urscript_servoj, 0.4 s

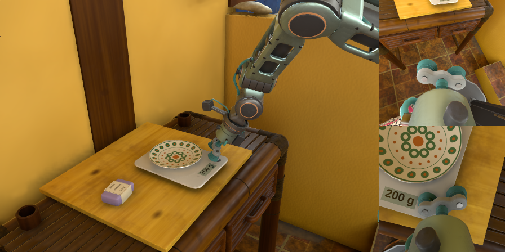R joints 117 5 -47 109 -33 17 172, 499 -550 45, 42 -28 -86, -24 -95 19, 40. L joints 138 21 54 139 11 12 127, 371 -39 230, 22 -70 -68, -96 -26 -3, 40. Torso joints 582. Camera 711 265 552, -16 -88 -45, -98 19 -2
servoj([2.0378, 0.0920, -0.8277, 1.9100, -0.5719, 0.3006, 3.0023]) # right
rq_move(0) # right
servoj([2.4102, 0.3691, 0.9358, 2.4199, 0.1852, 0.2027, 2.2148]) # left
rq_move(0) # left
set_torso([0.582])

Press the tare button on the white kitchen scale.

servoj([2.0266, 0.1342, -0.7730, 1.8667, -0.5131, 0.2950, 3.0022]) # right
servoj([2.4113, 0.3701, 0.9360, 2.4187, 0.1855, 0.1995, 2.2153]) # left
